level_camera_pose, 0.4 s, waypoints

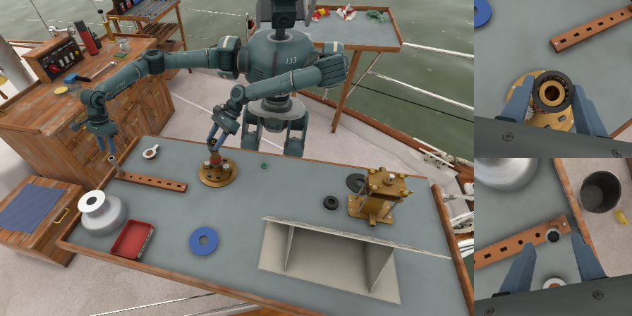R -541 663 657, -12 97 -23, -91 -1 42, 44. L -126 655 665, -55 74 -39, -57 1 82, 45. Base. Camera 1724, -4 75 66, 100 5 0
R365666414488597477409499542044 L469664416445574461443501582045 B500500500

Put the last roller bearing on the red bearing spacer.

R364670413 L469667416445574461443501582038
